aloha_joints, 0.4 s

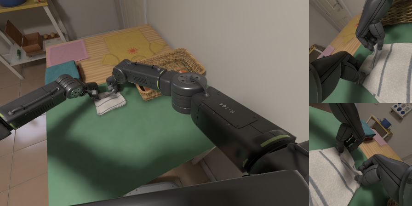R joints 71 -8 -93 37 78 -39 7, 615 132 814, -7 4 -100, 74 67 -3, 1, tips 14 32 105, 18 47 106, 4 44 107, -11 38 103, -23 40 92. L joints 59 47 -77 88 50 -48 43, 589 215 814, -5 -7 -100, -99 14 4, 0, tips 12 -34 104, 21 -43 106, 3 -47 104, -11 -39 102, -23 -41 92. Torso joints 714. Base. Head -8 55. Camera 123 -8 1373, 57 -8 -82, -14 -99 0
[1.025, 0.824, -1.347, 1.537, 0.866, -0.844, 0.749, 0.00, 0.012, -0.034, 0.104, 0.021, -0.043, 0.106, 0.003, -0.047, 0.104, -0.011, -0.039, 0.102, -0.023, -0.041, 0.092, 1.236, -0.147, -1.620, 0.647, 1.367, -0.685, 0.120, 0.01, 0.014, 0.032, 0.105, 0.018, 0.047, 0.106, 0.004, 0.044, 0.107, -0.011, 0.038, 0.103, -0.023, 0.040, 0.092, 0.714, 0.000, 0.000, 0.000, -0.139, 0.958]

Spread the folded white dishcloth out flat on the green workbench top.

[1.035, 0.869, -1.334, 1.626, 0.857, -0.861, 0.759, 0.00, 0.014, -0.050, 0.099, 0.017, -0.031, 0.102, 0.004, -0.044, 0.103, -0.011, -0.039, 0.102, -0.023, -0.041, 0.092, 1.282, -0.052, -1.657, 0.857, 1.271, -0.703, 0.320, 0.00, 0.015, 0.049, 0.098, 0.017, 0.037, 0.102, 0.004, 0.036, 0.103, -0.011, 0.038, 0.103, -0.023, 0.041, 0.092, 0.713, 0.000, 0.000, 0.000, -0.138, 0.958]
